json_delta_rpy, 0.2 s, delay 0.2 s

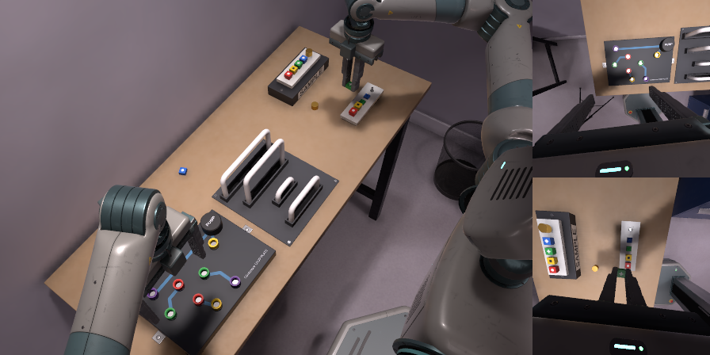R 500 -474 125, 0 0 -100, -98 18 0, 18. L 511 237 265, 0 0 -100, 0 -100 0, 128. Base. Camera 179 386 1065, 32 -44 -84, -85 -52 -6

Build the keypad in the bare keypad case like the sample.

{"right": {"position": {"x": -3.2, "y": -5.4, "z": -21.3}, "rotation": {"roll": -0.1, "pitch": 0.0, "yaw": 0.6}, "grip": 0.01}, "left": {"position": {"x": 0.0, "y": -0.3, "z": 0.1}}}
